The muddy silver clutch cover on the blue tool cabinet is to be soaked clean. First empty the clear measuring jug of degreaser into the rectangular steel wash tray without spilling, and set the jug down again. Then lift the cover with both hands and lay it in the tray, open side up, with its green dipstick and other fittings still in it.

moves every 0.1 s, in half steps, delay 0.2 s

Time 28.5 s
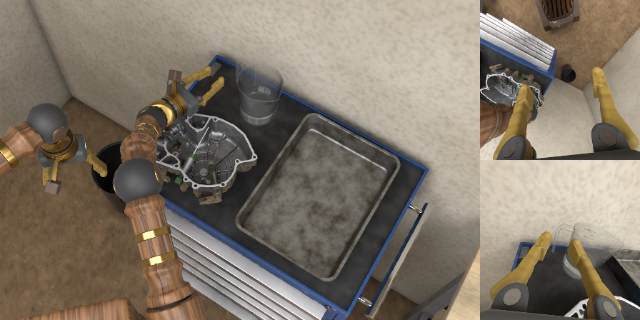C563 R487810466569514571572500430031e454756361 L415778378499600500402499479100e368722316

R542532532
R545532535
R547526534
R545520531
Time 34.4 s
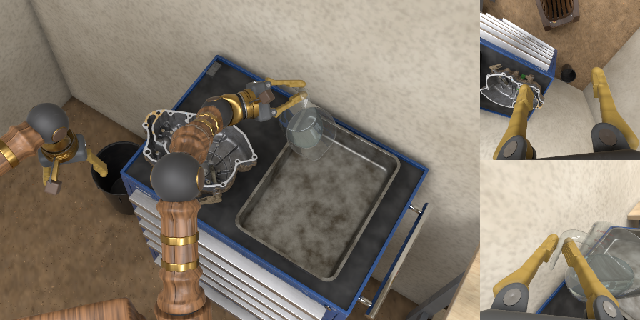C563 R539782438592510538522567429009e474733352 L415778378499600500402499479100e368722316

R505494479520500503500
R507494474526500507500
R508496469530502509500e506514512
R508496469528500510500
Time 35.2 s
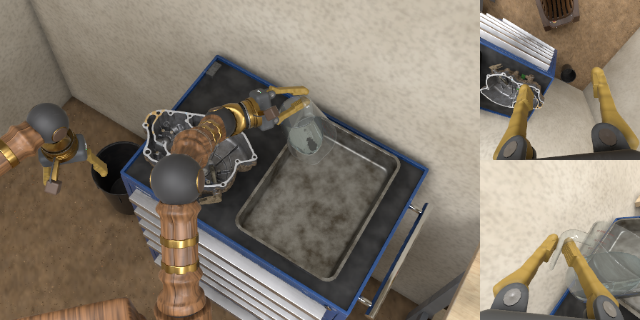C563 R541782433591508540517583446009e475729349 L415778378499600500402499479100e368722316

R508500469523500506500
R508502469522500507500
R508502469522502507500
R509504466522502507500
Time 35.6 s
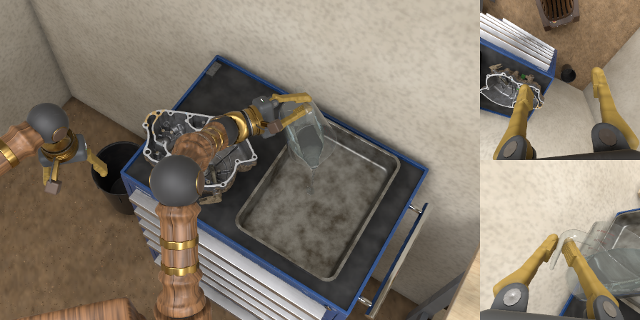C563 R542783429591505542514590458009e475728347 L415778378499600500402499479100e368722316

R511506465524502508500
R511506465524500508500
R511504465524500508500
R510502463523500506500
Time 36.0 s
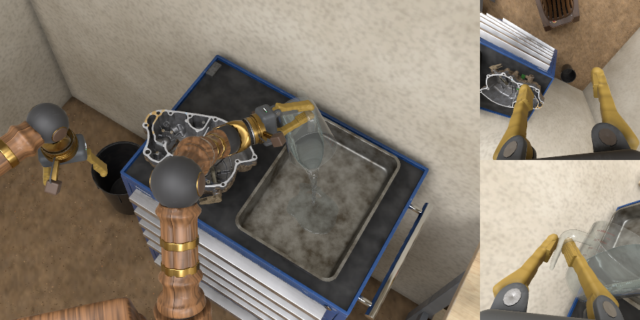C563 R544784425591504542510594468009e475727347 L415778379499600500402499479100e368722316

R510498463523502506500e514512513
R510496463523502506500e514510510
R512496462523500509500e516508510
R512494462524500508500
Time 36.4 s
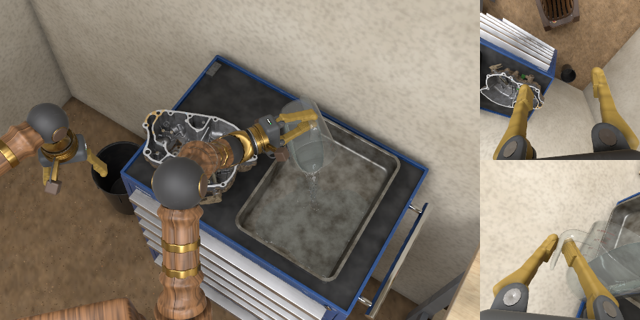C563 R545785419591502542506598483009e477725345 L415778378499600500402499479100e368722316

R512492462524500508500
R511494460524502508500
R515494459527500509500
R516496453530500509500
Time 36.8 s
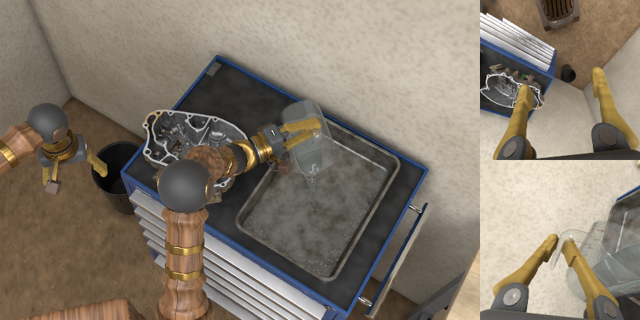C563 R547784414591500542502600496009e479723343 L415778378499600500402499479100e368722316

R518498448532500510500
R519498445532502510500
R517498446535502511500
R518498448532502510500
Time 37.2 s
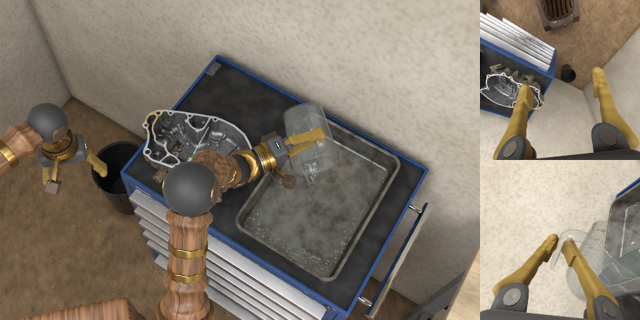C563 R549784408591498542497599510009e482722341 L415778378499600500402499479100e368722316

R514498454528500510500e523510506
R511498465522500507500e520512508
Re512514514
hold
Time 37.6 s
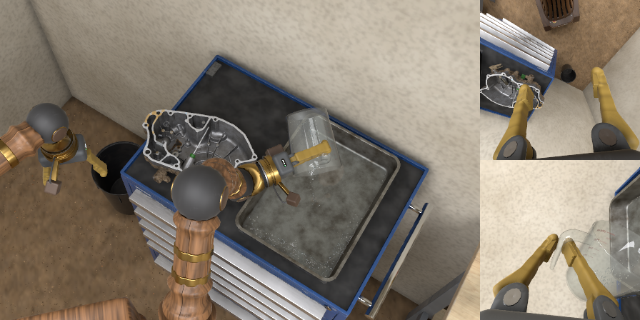C563 R551784400591496541492596528009e486720339 L415778378499600500402499479100e368722316

R502496495
R502498495
hold
hold
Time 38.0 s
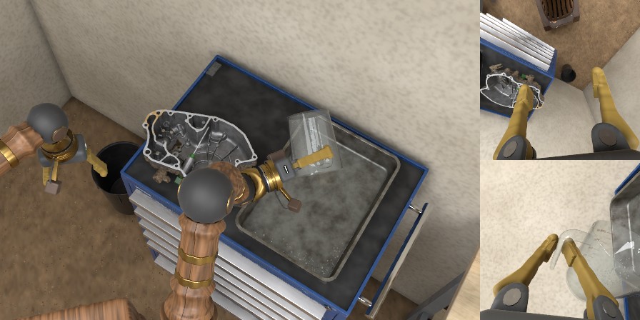C563 R552784398591495541490594533009e488720337 L415778378499600500402499479100e368722316

hold
hold
hold
hold
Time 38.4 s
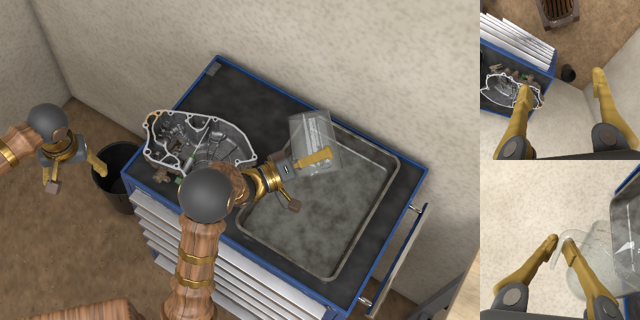C563 R552785398591495541490594533009e488720338 L415778378499600500402499479100e368722316

hold
hold
hold
hold
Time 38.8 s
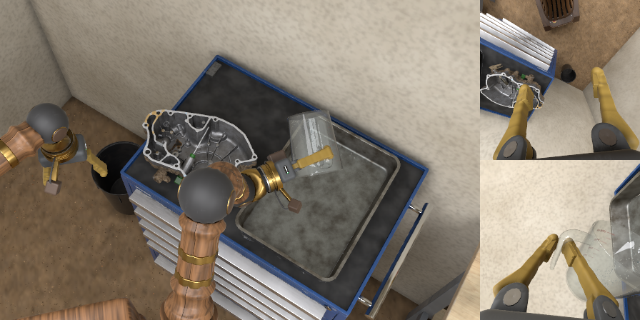C563 R552785398591495541490594533009e488720338 L415778378499600500402499479100e368722316

R497496504497500499500
R496496513491500496500
R489496531478498493500
R486496546469498489500
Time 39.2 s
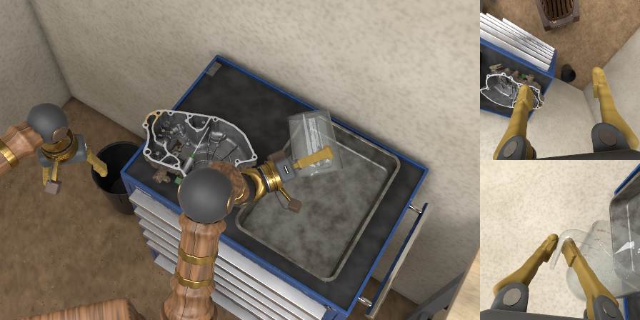C563 R552785398591495541490594532009e488720338 L415778378499600500402499479100e368722316

R480496558461498486500
R478496561456500485500
R477496564454500486500
R479494563454500486500
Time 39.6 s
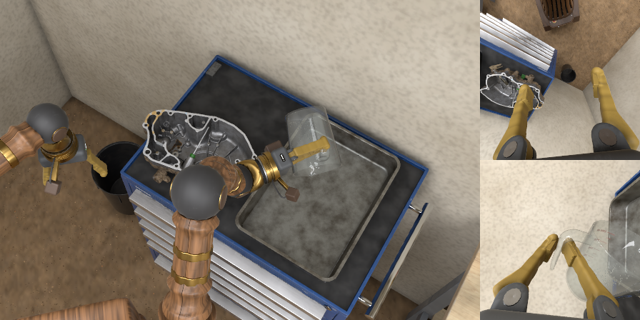C563 R550785405591497542495598518009e484721340 L415778378499600500402499479100e368722316

R478494561454498486500
R480494560453498484500
R479494558453498484500
R480494558453498484500e484546542
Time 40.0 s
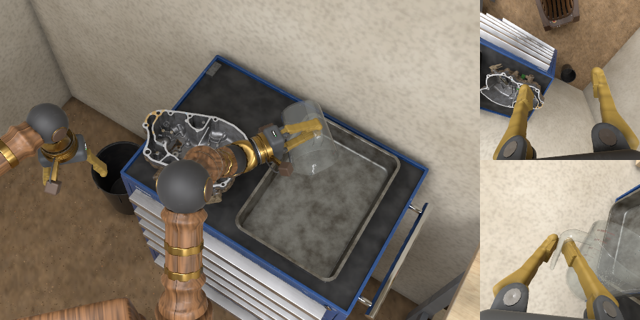C563 R546784417591502542504599488009e477725344 L415778378499600500402499479100e368722316

R480492553453498484500e489544540
R483490549453498484500
R484488547453498484500
R485490544453498484500
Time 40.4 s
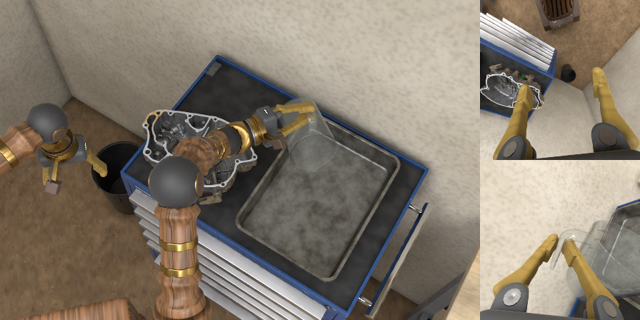C563 R543784426591505541511593465009e474727347 L415778378499600500402499479100e368722316

R485492541455498483500
R487498536455498483500
R489502531453498484500
R489504526453500484500
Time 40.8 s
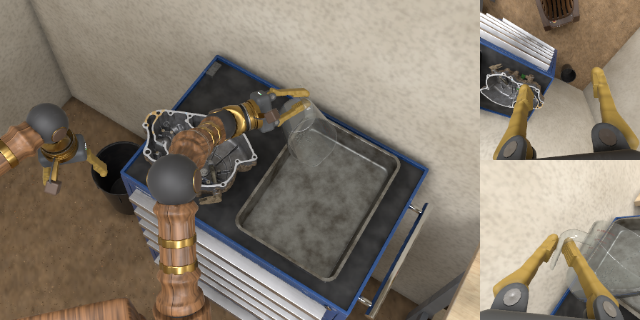C563 R541783434591508540519577440009e473731350 L415778378499600500402499479100e368722316

R488506524453498484500
R484508526453496484500e511556542
R472510533458490484500
R455512539460484485500
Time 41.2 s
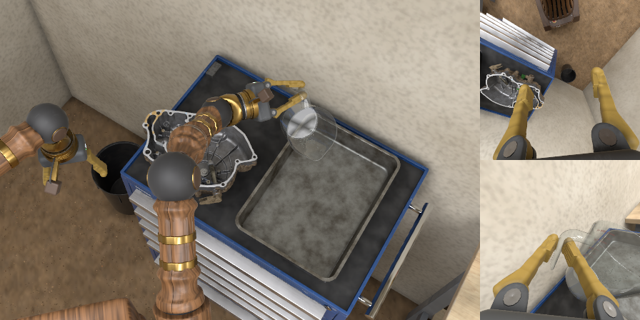C563 R539783439592510538524560424009e473734353 L415778378499600500402499479100e368722316

R434514550465474484500
R415516558468466485500
R406518562470462486500
R402520562470460486500
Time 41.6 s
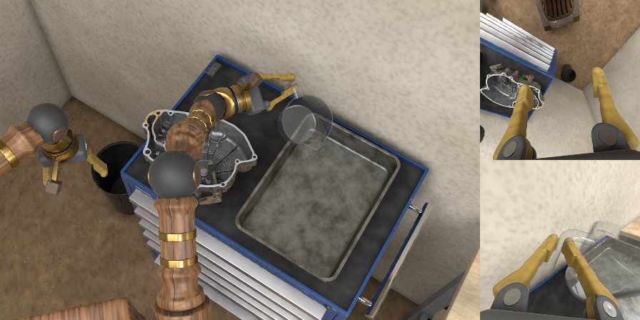C563 R533786446590512541534539414009e472738355 L415778378499600500402499479100e368722316

R402520562470460486500
R401520561468460487500e491554530
R399520562469460489500e496558531
R404524559471462488500e500564534
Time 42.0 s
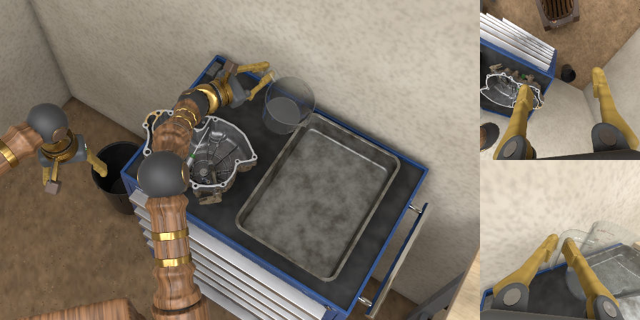C563 R518789457581514557554521418009e466741357 L415778378499600500402499479100e368722316

R417536557474464489500
R432554551479470491500
R459580542486480494500
R480602531
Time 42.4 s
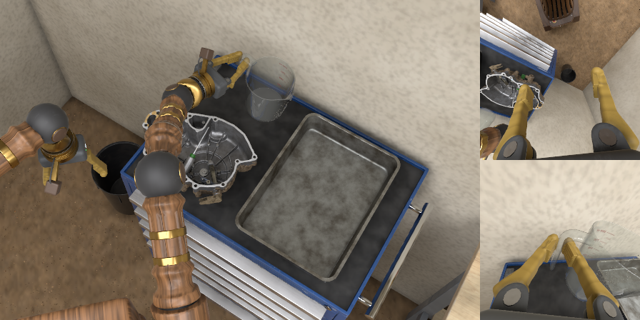C563 R501794470567521571572503431009e465746359 L415778378499600500402499479100e368722316

R497606520496494497500
R503596510
R504574498
R503552492
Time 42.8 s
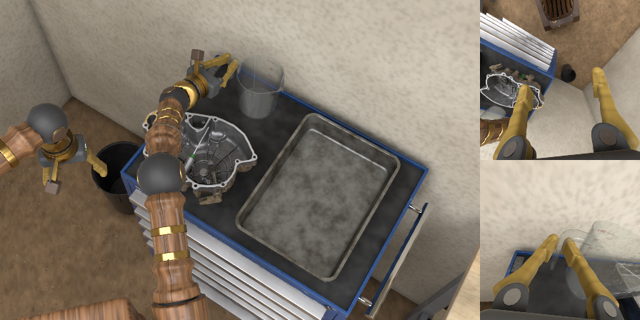C563 R498808476563523574576498436009e464757364 L415778378499600500402499479100e368722316

R501532488
R498518488500500500500
hold
R498504488501500502523
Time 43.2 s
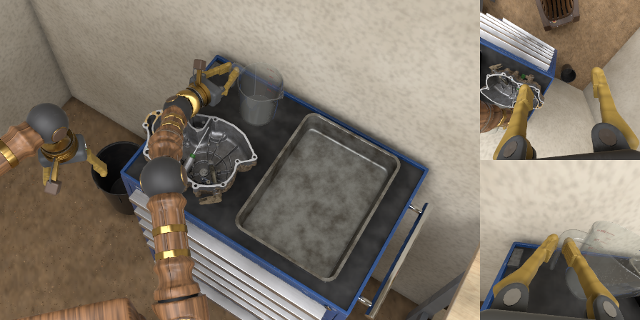C563 R498818477563523575577498436009e464765366 L415778378499600500402499479100e368722316

R501502488501500502500
hold
hold
hold
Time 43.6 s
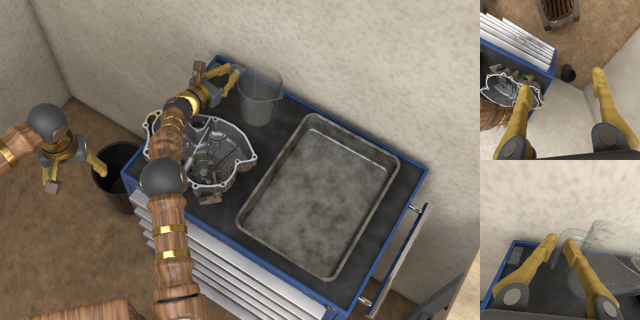C563 R498819477563523574577498436029e464766367 L415778378499600500402499479100e368722316

hold
hold
hold
R499498489
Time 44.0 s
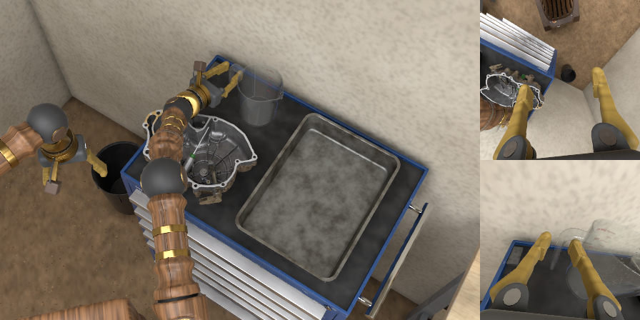C563 R498819477563523574577498436032e464766367 L415778378499600500402499479100e368722316

hold
hold
hold
R492494480
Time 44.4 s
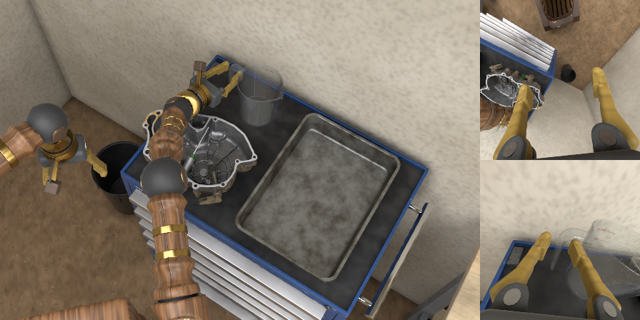C563 R498819477563523574577498436032e464767367 L415778378499600500402499479100e368722316

R482490469
R462478450e483488493
R449468432
R438448420
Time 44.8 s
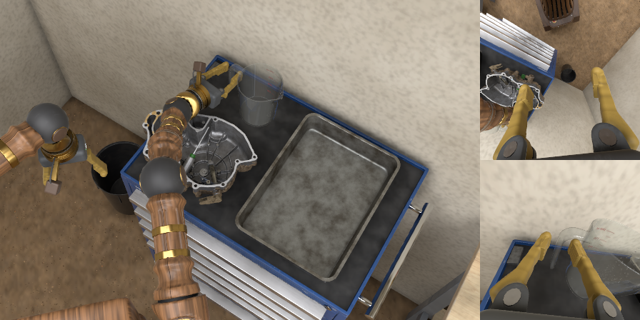C563 R497819476563523574577498436032e462763365 L415778378499600500402499479100e368722316

R435436414500502500497
R439434417500506504500
R448442421503512510500
R463462429503520519500
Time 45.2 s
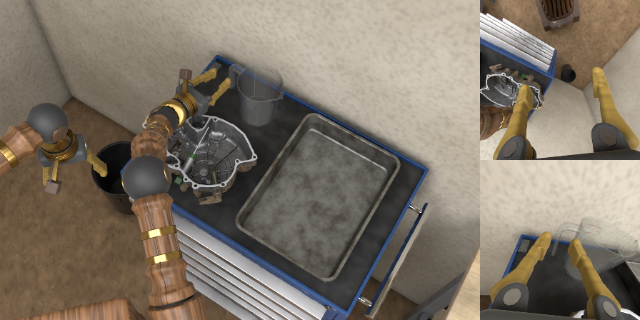C563 R489813466562523575577498436030e456752360 L415778378499600500402499479100e368722316

R475482434504528525500 L501500497502500499462
R484498439504534529500 L502502499503500496500
R486506439505538531500 L502506504503498492500
R489508440506540533500 L506514511506498481500
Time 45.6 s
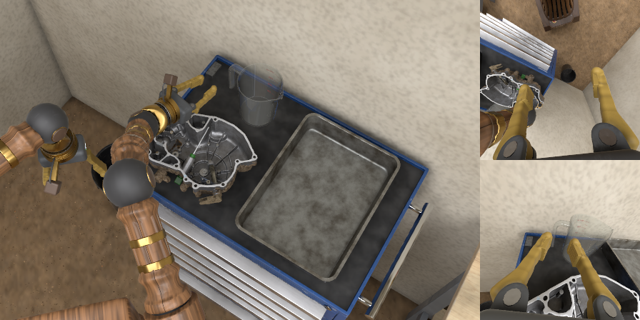C563 R482805455567527570571505430029e451742353 L415778378499600500402499479099e368722316

R489508440505540536500 L508522520510496472500
R490508442505540536500e523518522 L511528530514496461500
R487508441505538536500e523518522 L512532536515496456500
R490510442504538534500e521520523 L513534538516496453500
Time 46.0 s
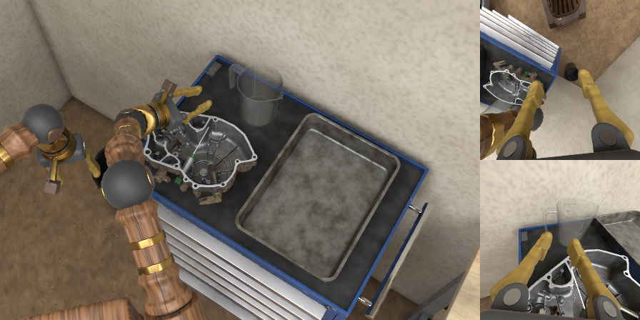C563 R479807446574538556553519417029e451739351 L416780380507600502403508478062e365722316

R488510443506538533500e517520520 L514536540516494453500
R488508443506538533500 L513534538515494451500
R487508441506538533500 L513532538515494451500
R487508441504538534500 L513532538517494451500
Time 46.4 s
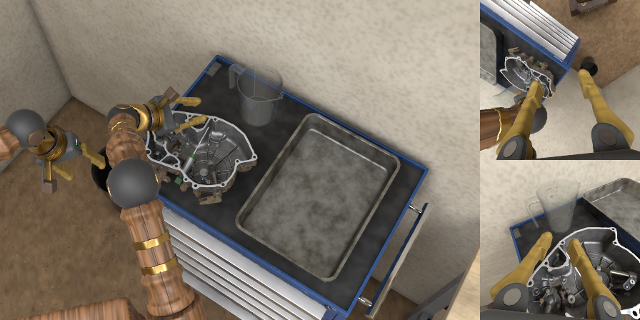C563 R477808437576552540527531409029e456735350 L419786388534593512409536477062e351726320

R487508441504538534500 L512532541518494452500
R488508443504538534500 L511532539518494452500
R487508444506538533500 L513532538516494453500
R487508444506540533500 L513532538516494453500
